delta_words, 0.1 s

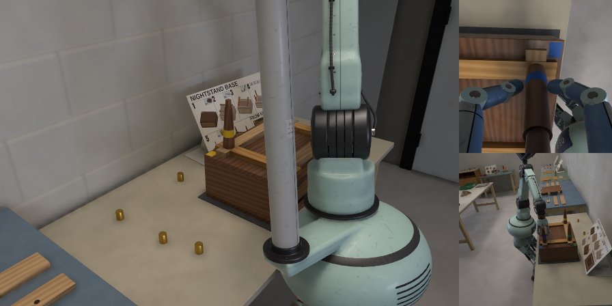R 328 487 1214, 0 100 0, 40 0 -92, 36, tips 0 -26 146, 22 14 147, -22 14 146. Base. Camera 752, -1 47 88, 100 1 0

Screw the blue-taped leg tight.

R right 0 ccw 30 open 6t500497500i504502500m497501500 B500500500
